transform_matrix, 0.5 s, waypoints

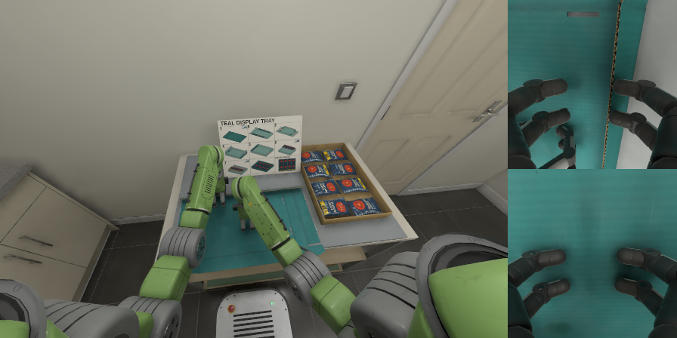R 434 -6 10, 0 1 -100, -100 -2 0, 49, tips 18 -33 131, 18 32 130, -18 32 131, -18 -33 131. L 524 107 50, -14 0 -99, 99 2 -14, 44, tips 18 28 133, 18 -32 131, -18 -32 131, -18 26 130. Base. Camera 105 -8 740, 65 -6 -76, -9 -100 0
right matrix: 0.022 -1.000 0.004 0.434 -1.000 -0.022 0.007 -0.006 -0.007 -0.004 -1.000 0.010; gripper: 0.049; thumb: 0.018 -0.033 0.131; index: 0.018 0.032 0.130; middle: -0.018 0.032 0.131; ring: -0.018 -0.033 0.131
left matrix: -0.021 0.990 -0.138 0.524 1.000 0.021 -0.003 0.107 0.000 -0.138 -0.990 0.050; gripper: 0.044; thumb: 0.018 0.028 0.133; index: 0.018 -0.032 0.131; middle: -0.018 -0.032 0.131; ring: -0.018 0.026 0.130
base: 0.000 0.000 0.000

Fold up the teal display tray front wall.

right matrix: 0.020 -1.000 0.001 0.432 -1.000 -0.020 0.005 -0.008 -0.005 -0.001 -1.000 -0.006; gripper: 0.055; thumb: 0.018 -0.035 0.132; index: 0.018 0.035 0.134; middle: -0.018 0.035 0.134; ring: -0.018 -0.041 0.134
left matrix: -0.023 0.997 0.072 0.443 1.000 0.022 0.007 0.105 0.005 0.072 -0.997 0.070; gripper: 0.047; thumb: 0.018 0.031 0.131; ring: -0.018 0.031 0.131
